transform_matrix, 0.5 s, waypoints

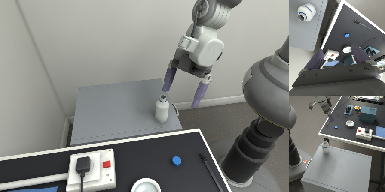R 299 362 195, 3 37 -93, -99 13 1, 90. Camera 160 749 542, 42 -61 -67, -82 -57 1
matrix: -0.123 -0.992 0.034 0.299 -0.921 0.126 0.369 0.362 -0.370 0.014 -0.929 0.195; gripper: 0.090

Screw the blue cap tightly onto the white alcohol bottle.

matrix: -0.123 -0.992 0.011 0.252 -0.989 0.124 0.083 0.433 -0.084 0.000 -0.996 0.111; gripper: 0.056
